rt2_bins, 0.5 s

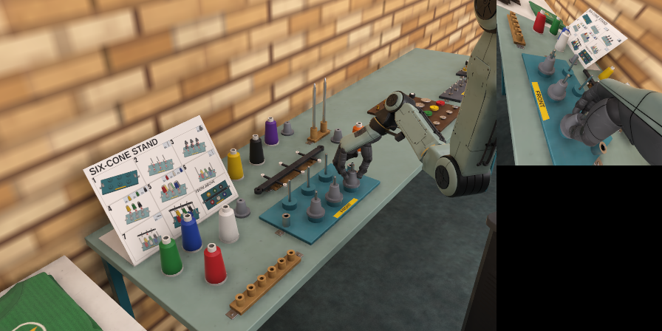R 491 34 893, -1 4 -100, 46 89 3, 23, tips 20 35 149, 31 77 150, 8 78 150, -13 52 67. Base. Camera -505 753 1667, 80 -29 -52, -38 -92 -7

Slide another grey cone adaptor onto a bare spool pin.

0 128 128 140 128 128 128 188 128 122 129 129 134 129 128 133 128 128 128 128 128 128 128
